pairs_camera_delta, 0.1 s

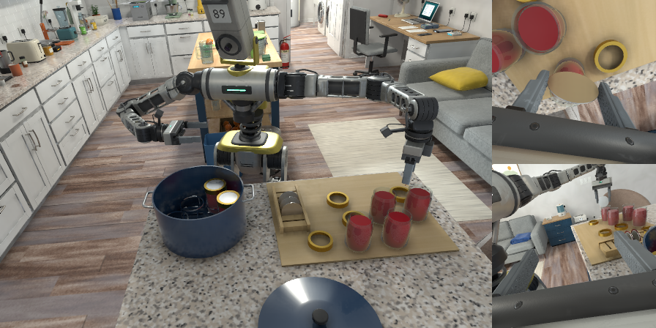R -162 -115 1220, 99 -1 -12, -9 52 -85, 103. L 489 29 1025, 6 85 53, 53 -48 70, 66. Base. Camera 1664, -7 -85 -53

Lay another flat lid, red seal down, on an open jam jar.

R: position x=+0 y=+0 z=+0 | L: position x=+1 y=+11 z=+7 rotation rx=+0.0 ry=+0.0 rz=+0.1 grip=-4 | base forward=+0 left=+0 turn_left=+0.0
